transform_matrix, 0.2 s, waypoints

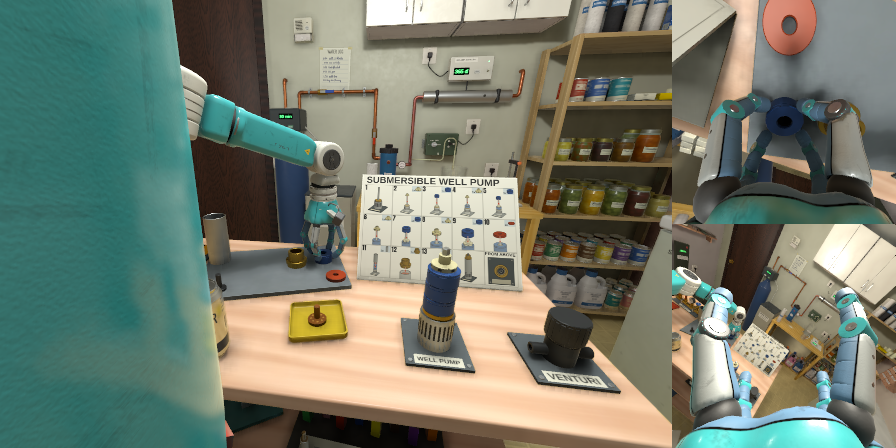R 370 14 598, 31 95 -7, 91 -32 -25, 126, tips 0 -73 123, 72 0 123, 0 72 123, -72 0 123. L 404 616 34, -1 1 -100, -79 -61 0, 44, tips 0 27 124, 28 0 123, 0 -30 123, -29 0 124. Base. Head 60 19. Camera 124 80 309, 48 82 -33, 86 -51 0
right matrix: 0.264 0.913 0.310 0.370 -0.015 -0.318 0.948 0.014 0.964 -0.255 -0.071 0.598; gripper: 0.126; thumb: 0.000 -0.073 0.123; index: 0.072 0.000 0.123; middle: 0.000 0.072 0.123; ring: -0.072 0.000 0.123
left matrix: 0.608 -0.794 -0.008 0.404 -0.794 -0.608 0.010 0.616 -0.013 0.000 -1.000 0.034; gripper: 0.044; thumb: 0.000 0.027 0.124; index: 0.028 0.000 0.123; middle: 0.000 -0.030 0.123; ring: -0.029 0.000 0.124
base: 0.000 0.000 0.000
head: 1.041 0.331

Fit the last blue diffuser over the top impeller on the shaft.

right matrix: 0.263 0.914 0.310 0.370 -0.015 -0.318 0.948 0.014 0.965 -0.254 -0.070 0.599
left matrix: 0.608 -0.794 -0.009 0.404 -0.794 -0.608 0.009 0.616 -0.013 0.002 -1.000 0.030; gripper: 0.024; thumb: 0.000 0.021 0.123; index: 0.022 0.000 0.123; middle: 0.000 -0.025 0.123; ring: -0.023 0.000 0.124
